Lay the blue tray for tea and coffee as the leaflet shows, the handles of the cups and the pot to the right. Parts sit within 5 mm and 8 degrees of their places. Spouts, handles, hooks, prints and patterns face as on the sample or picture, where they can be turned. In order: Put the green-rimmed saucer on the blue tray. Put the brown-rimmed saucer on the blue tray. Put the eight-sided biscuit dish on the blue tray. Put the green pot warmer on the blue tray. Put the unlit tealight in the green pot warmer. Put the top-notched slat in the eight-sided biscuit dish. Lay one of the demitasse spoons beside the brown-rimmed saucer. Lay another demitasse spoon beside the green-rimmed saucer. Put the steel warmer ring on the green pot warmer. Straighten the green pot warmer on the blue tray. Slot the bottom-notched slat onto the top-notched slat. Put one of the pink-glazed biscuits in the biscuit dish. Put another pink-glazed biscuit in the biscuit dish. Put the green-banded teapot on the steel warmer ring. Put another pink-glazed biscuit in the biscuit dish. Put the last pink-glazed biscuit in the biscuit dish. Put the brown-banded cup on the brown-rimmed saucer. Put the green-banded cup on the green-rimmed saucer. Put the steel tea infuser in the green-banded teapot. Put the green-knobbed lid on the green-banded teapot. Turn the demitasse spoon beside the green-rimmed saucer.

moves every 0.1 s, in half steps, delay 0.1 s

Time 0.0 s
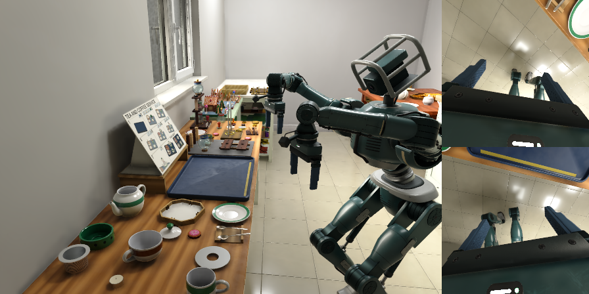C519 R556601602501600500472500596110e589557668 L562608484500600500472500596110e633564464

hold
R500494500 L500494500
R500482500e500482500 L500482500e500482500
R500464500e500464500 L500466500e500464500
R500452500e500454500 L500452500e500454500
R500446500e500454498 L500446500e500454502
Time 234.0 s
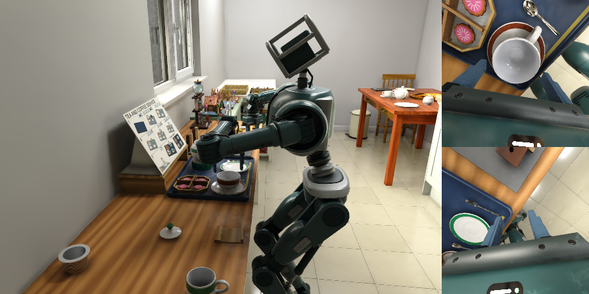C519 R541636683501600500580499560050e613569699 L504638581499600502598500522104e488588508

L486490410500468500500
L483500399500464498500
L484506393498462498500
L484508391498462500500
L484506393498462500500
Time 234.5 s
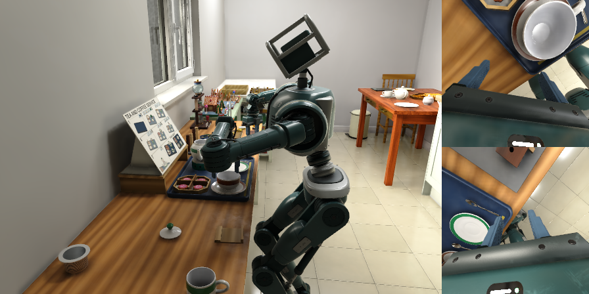C519 R541636683501600500580499560050e613569699 L501635557499600502587500550097e495586482

L484506393498462500500
L484506393498462500500
L484506393498464500500
L484506393500464500500
L484504395500462500500
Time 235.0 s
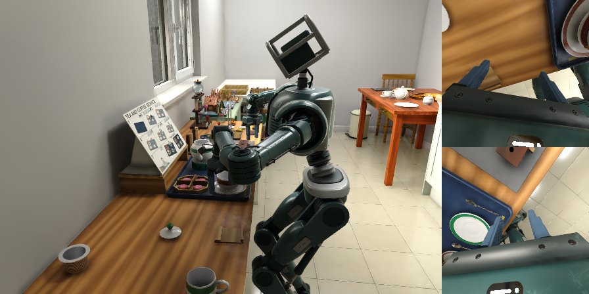C519 R541636683501600500580499560050e613569699 L497637528499600500564501577097e516583456

L484504393498462500500
L484506393498462500500
L482506393500462500500
L482506393500462500500
L484506393498462500500
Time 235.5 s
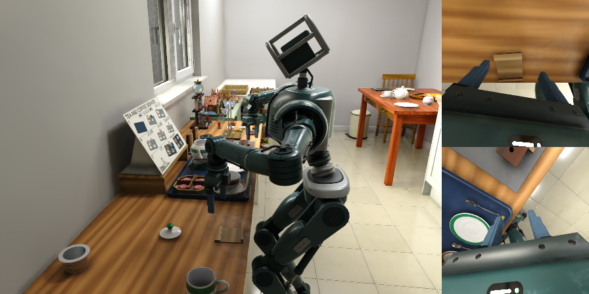C519 R541636683501600500580499560050e613569699 L493639500499600500534500594097e540577442

L484506393498462500500
L484506393500462498500
L484504393500462500500
L484504393498462500500
L484506395498462500500
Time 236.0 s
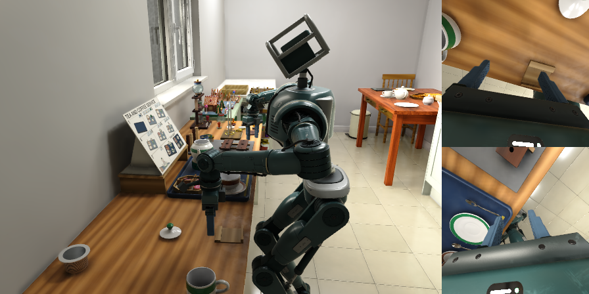C519 R541636683501600500580499560050e613569699 L489640471500600500498500600097e555572438

L484506395500464500500e512500497
L484506395500464500500e506506497
L482504395498462500500
L484506397498464500500
L486506412498468500500
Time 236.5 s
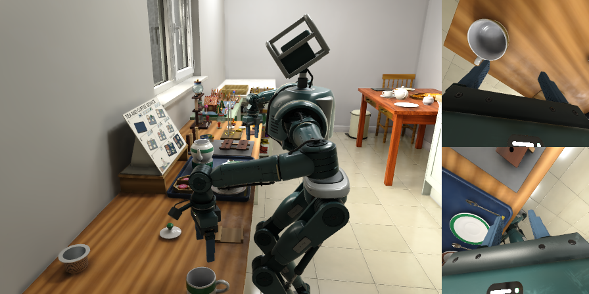C519 R541636683501600500580499560050e613569699 L485641442501600500464500593097e558572438

L490506430500476500500
L494502463500486500500
L497500488
hold
hold
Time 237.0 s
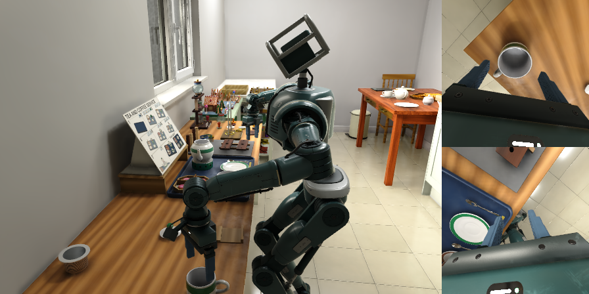C519 R541636683501600500580499560050e613569699 L483642427501600500447500585097e555572438

L500516500498500502500
L502532500
L502538500
L502538500500498500500
L500534500
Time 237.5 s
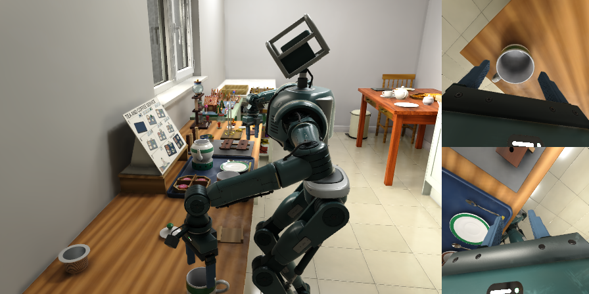C519 R541636683501600500580499560050e613569699 L483649427500600499447501585097e554573438

L500530500
L500522502
L500516502
L500508500
hold
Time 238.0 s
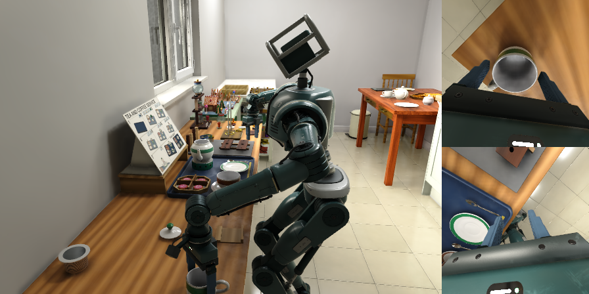C519 R541636683501600500580499560050e613569699 L483655428500600499446501584097e552574439

hold
L500500500500500500472
hold
hold
hold
hold
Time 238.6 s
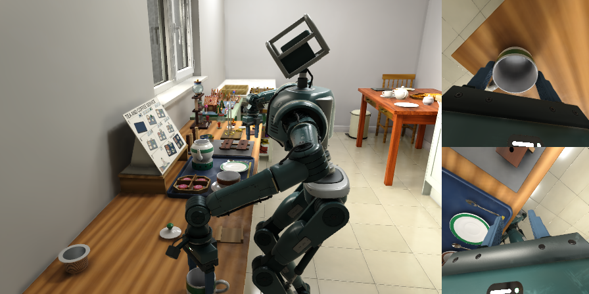C519 R541636683501600500580499560050e613569699 L483655428500600499446501584078e552574439

hold
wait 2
L500486500
L500472500
L500464500
L500464500
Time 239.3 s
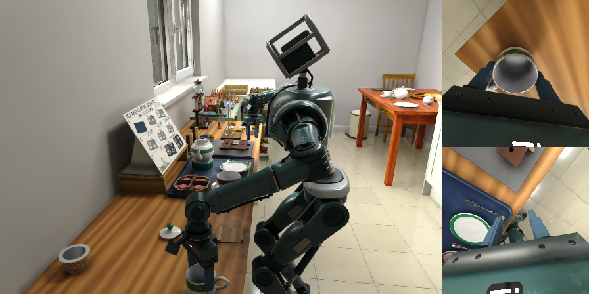C519 R541636683501600500580499560050e613569699 L483651427500600499446501584078e553573439

L500468500
L500474500
L500484500
L500494500
hold
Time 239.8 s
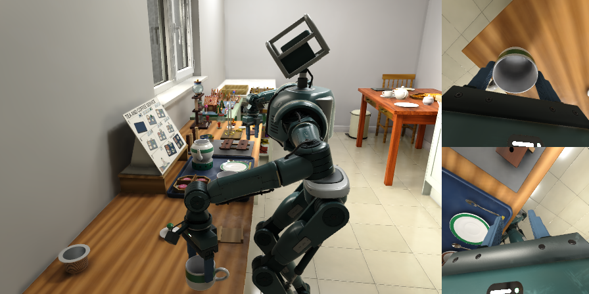C519 R541636683501600500580499560050e613569699 L483645427500600499446501584078e555572438

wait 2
B500500499
B500500493
B499502483
B498503470
B497505458
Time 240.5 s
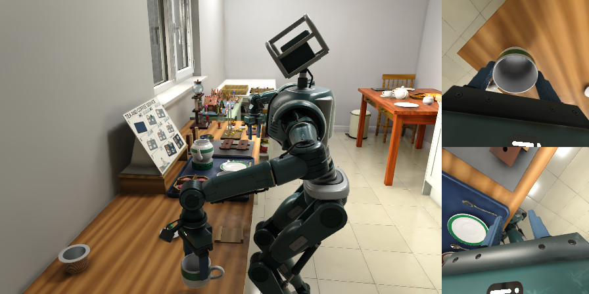C519 R545636684501600500582499557050e616569698 L478645431500600499449501586078e552572439

B496506448
B495507439
B495507432
B495508426
B495509423
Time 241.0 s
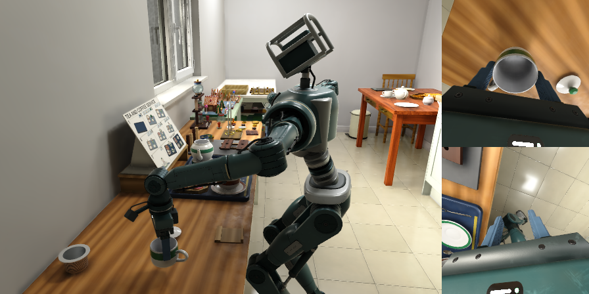C519 R573636686501600500593499538050e643569686 L452645453500600499469501595078e527572445

B495509422
B495509424
B495508427
B495507432
B496507440
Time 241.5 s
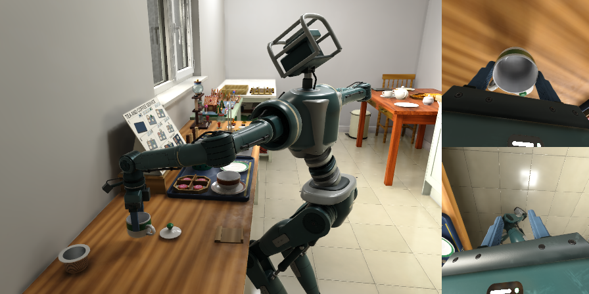C519 R607636679501600500599499510050e675569659 L426645490500600499497501600078e496572461

B497506449
L500500500502500500500 B497504459
B498503471
R502500500 B499502483
hold
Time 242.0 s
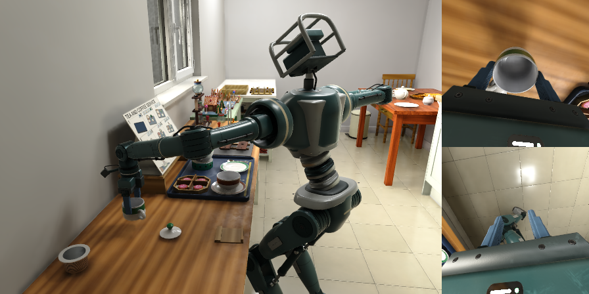C519 R625636672500600500600500494050e690569639 L417645514500600500513500599078e479572475

hold
hold
hold
hold
L525490531500484500500
L547480562500468500500
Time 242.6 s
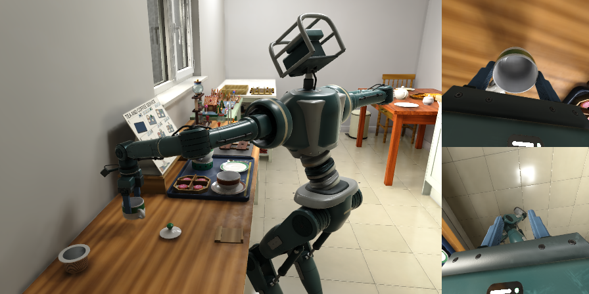C519 R626636672501600500600499494050e691569638 L416645514500600500513500599078e478572476

L558478573500462500500
L558482573500462500500
L558484573500462498500
L556484573500462498500
L556484573500462500500
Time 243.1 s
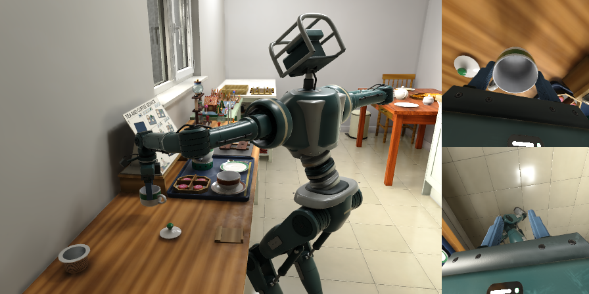C519 R626636671501600500600499494050e691569638 L430641533499600500481500598078e478572477

L556484573500462500500
L558486573500462498500
L558486573500462500500
L558484573500462500500
L556484573502462500500
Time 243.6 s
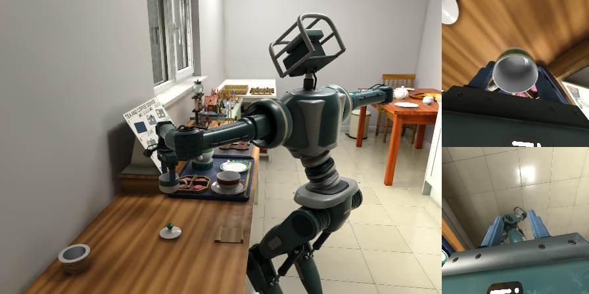C519 R626636672501600500600499494050e691569638 L446637552499600499448501586078e472575483

L556484573502462500500
L556484573500462498500e469512557
L558484573500462498500e468506567
L558486573500462500500e471512573
L556486573500462500500e475518578
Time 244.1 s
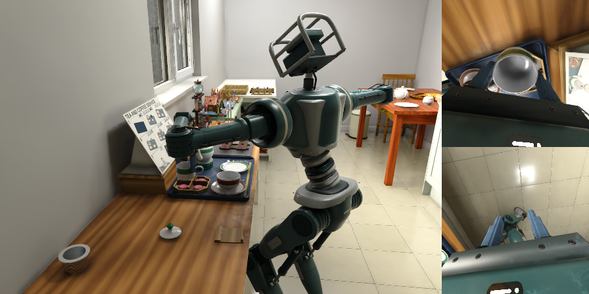C519 R626636672501600500600499494050e691569638 L459633570500600499424501565078e464579498

L556490573500462498500e478514582
L556492573500460500500e482512585
L558492573500460500500e486510585
L558494571502462500500e494508590
L556498571502462500500
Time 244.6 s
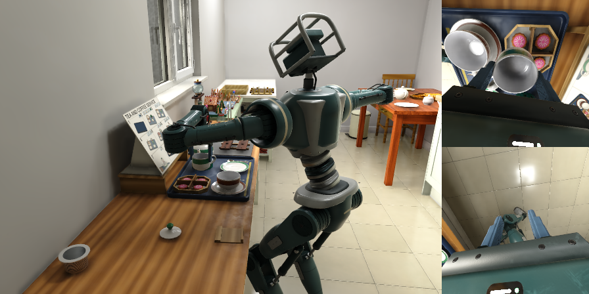C519 R626636672501600500600499494050e691569638 L476630592500600499405500531078e458582520

L556504573500462500500
L556510573500462498500
L556516573500462500500
L558520573502462500500
L558522573502462500500
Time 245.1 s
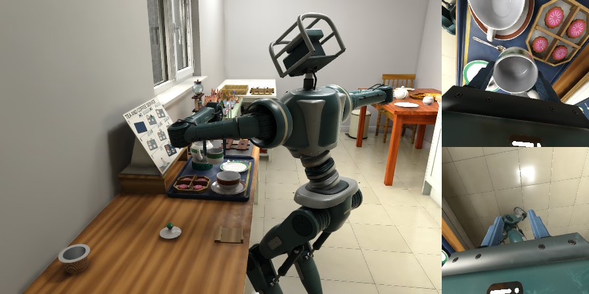C519 R626636672501600500600499494050e691569638 L491632612500600499400500496078e460586545

L556522573500462500500
L556522573500462500500
L556524571502464500500
L553528565502466498500
L544530555502470498500
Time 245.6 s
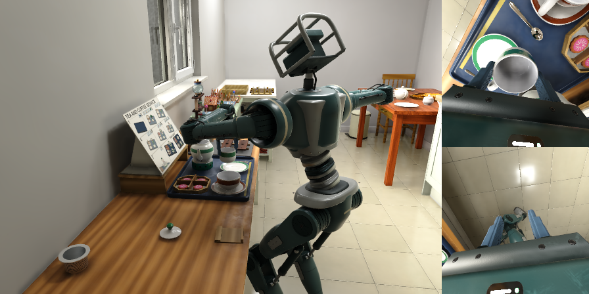C519 R626636672501600500600499494050e691569638 L506638632500600499408500462078e470591567

L530530538500480500500
L516526522500490500500
L507516509
hold
hold
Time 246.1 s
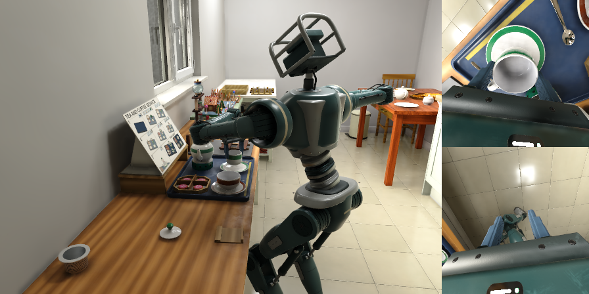C519 R626636672501600500600499494050e691569638 L513646641501600500415501447078e477595576

hold
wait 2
L500508498500498502500
L500518498
L502524498
L502522500
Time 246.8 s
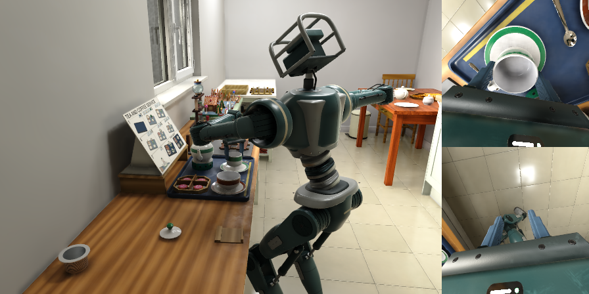C519 R626636672501600500600499494050e691569638 L513648641500600500415500447078e477595576

L500518500
L500514500
hold
hold
hold
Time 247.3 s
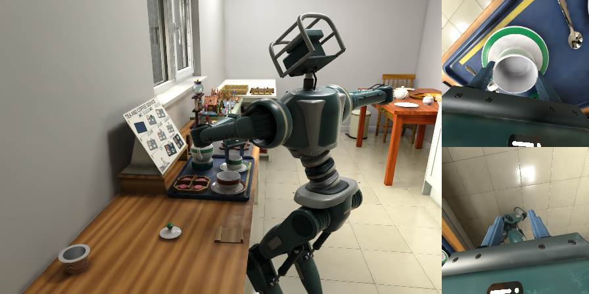C519 R626636672501600500600499494050e691569638 L513652641500600500415500447078e477597575

L500500500500500500513
hold
hold
hold
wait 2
L500472500
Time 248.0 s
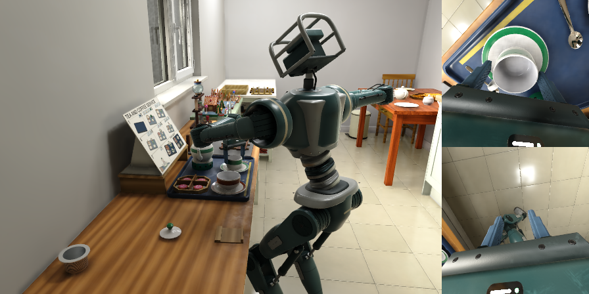C519 R626636672501600500600499494050e691569638 L513652641500600500415500447091e477597575

L500446498
L495430493
L488434482500496500515
L472452463502492502500
L459472441504490502500
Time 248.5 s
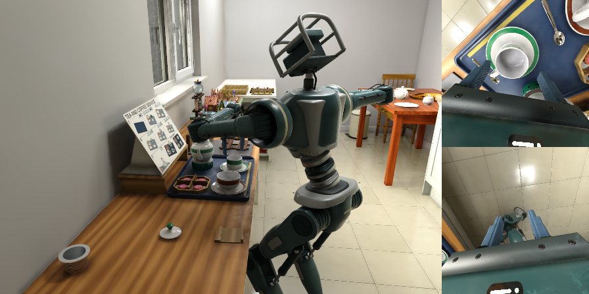C519 R626636672501600500600499494050e691569638 L512638638500600500416500445099e475591575

L444490423504486502500
L437500414502484502500
L436504410502484502500
L436504410504484502500
L436504410504484504500
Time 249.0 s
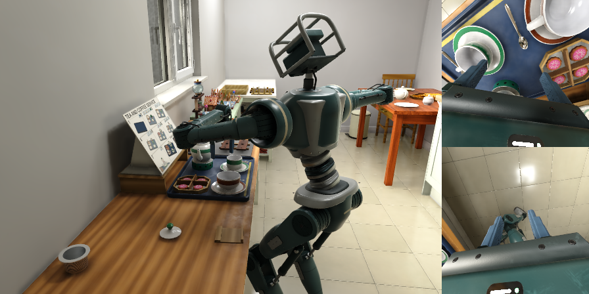C519 R626636672501600500600499494050e691569638 L496636616497600504425500434106e463590552

L436504410502484504500
L438502410502484504500
L436502410502484504500
L436502410504484502500
L436504410504484502500
